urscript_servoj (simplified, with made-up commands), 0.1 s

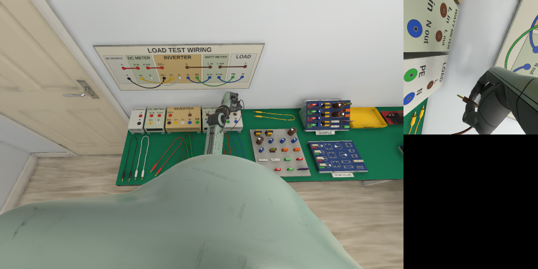R joints -7 7 93 -40 -35 -35, 730 -39 170, 55 -75 -36, 81 58 1, 0, tips 24 45 129, 25 67 131, 8 55 75, -14 52 67. Torso joints 727. Base. Head 15 61. Camera 93 17 888, 46 12 -88, 26 -97 0
servoj([-0.1299, 0.1281, 1.6311, -0.6960, -0.6106, -0.6148])
rq_move(255)
set_thumb([0.024, 0.045, 0.129])
set_index([0.025, 0.067, 0.131])
set_middle([0.008, 0.055, 0.075])
set_ring([-0.014, 0.052, 0.067])
set_torso([0.727])
set_base([0.000, 0.000, 0.0000])
set_head([0.2631, 1.0722])

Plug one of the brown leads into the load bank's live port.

servoj([-0.1393, 0.1273, 1.5355, -0.8578, -0.5338, -0.4631])
set_thumb([0.027, 0.066, 0.116])
set_index([0.029, 0.046, 0.116])
set_base([0.000, 0.000, 0.0002])
set_head([0.2653, 1.0722])
